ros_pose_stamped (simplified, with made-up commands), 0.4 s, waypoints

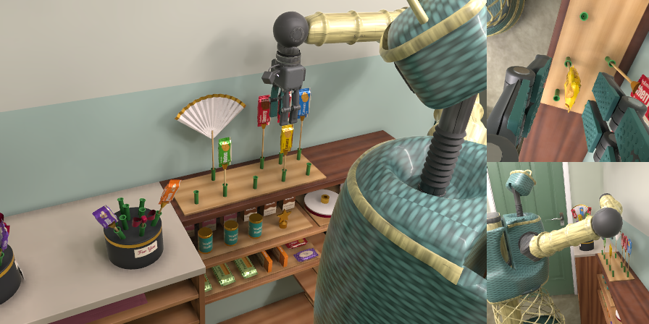R 548 -252 246, 0 -1 -100, 94 -34 0, 43. Camera -127 655 815, 56 -62 -54, -73 -68 4
pose: {position: {x: 0.5480, y: -0.2520, z: 0.2457}, orientation: {x: 0.819, y: 0.573, z: -0.003, w: 0.002}}
gripper: {position: 0.0431}

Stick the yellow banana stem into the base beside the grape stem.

pose: {position: {x: 0.5483, y: -0.2805, z: 0.2288}, orientation: {x: 0.825, y: 0.565, z: -0.024, w: 0.007}}
